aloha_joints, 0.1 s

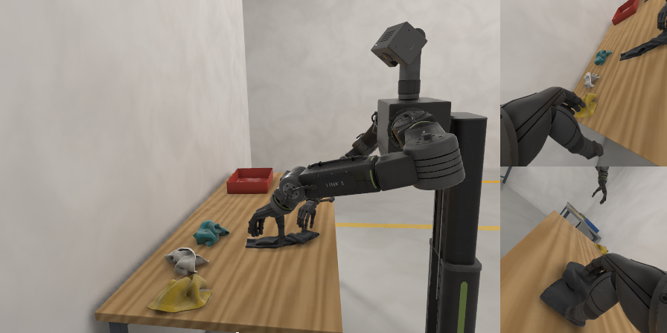R joints 18 62 -58 83 -39 39 72, 394 -275 44, 11 29 -95, 34 89 31, 57, tips 13 4 104, 18 74 105, 3 74 105, -11 74 102, -23 73 92. L joints 62 89 -77 112 96 -36 -18, 459 354 272, 7 -5 -100, -82 57 -8, 66, tips 12 0 104, 18 -78 105, 4 -79 105, -11 -79 102, -23 -80 90. Torso joints 863. Base. Camera 302 1256 676, 21 -95 -22, -98 -20 -6
[1.081, 1.551, -1.342, 1.960, 1.675, -0.622, -0.321, 0.82, 0.012, 0.000, 0.104, 0.018, -0.078, 0.105, 0.004, -0.079, 0.105, -0.011, -0.079, 0.102, -0.023, -0.080, 0.090, 0.305, 1.087, -1.012, 1.443, -0.679, 0.678, 1.248, 0.71, 0.013, 0.004, 0.104, 0.018, 0.074, 0.105, 0.003, 0.074, 0.105, -0.011, 0.074, 0.102, -0.023, 0.073, 0.092, 0.863, 0.000, 0.000, 0.000]

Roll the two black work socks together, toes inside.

[1.081, 1.551, -1.342, 1.959, 1.675, -0.622, -0.321, 0.82, 0.012, 0.000, 0.104, 0.018, -0.078, 0.105, 0.004, -0.079, 0.105, -0.011, -0.079, 0.102, -0.023, -0.080, 0.089, 0.273, 1.027, -0.977, 1.340, -0.630, 0.740, 1.150, 0.72, 0.013, 0.005, 0.104, 0.017, 0.074, 0.105, 0.003, 0.074, 0.105, -0.011, 0.074, 0.102, -0.023, 0.076, 0.091, 0.863, 0.000, 0.000, 0.000]
